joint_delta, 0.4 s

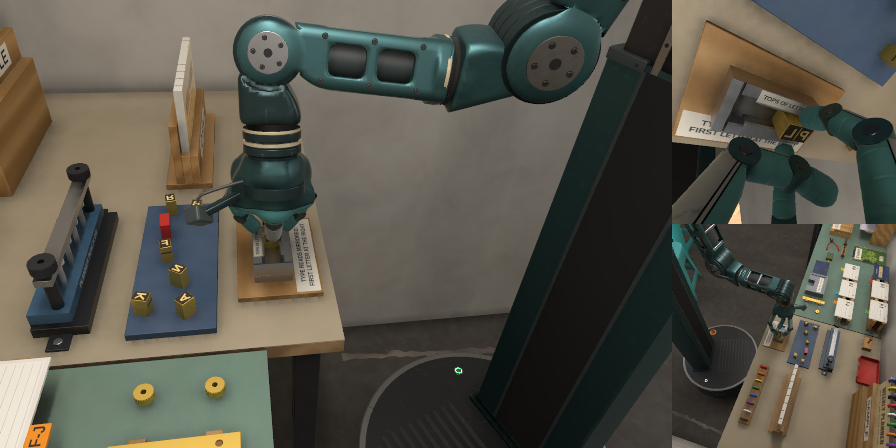R joints 27 9 85 19 -96 84, 392 -177 51, -11 -35 -93, -31 -88 36, 35, tips 0 29 106, 21 12 153, -21 12 153. Torso joints 805. Base. Camera 591 314 487, -40 -67 -62, -88 48 6

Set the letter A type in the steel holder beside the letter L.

R483514516505459477499t500500499i501500500m500499500 B500500500
